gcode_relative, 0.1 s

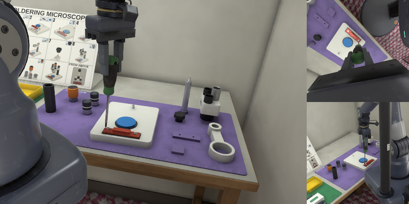R 372 49 987, 0 0 -100, -99 11 0, 31. Base. Camera -58 -331 1177, 78 46 -43, 54 -84 9

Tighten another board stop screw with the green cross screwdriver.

G91 G1 X1.0 Y1.0 Z-0.1 A0.4 B0.2 C12.5 S21.4
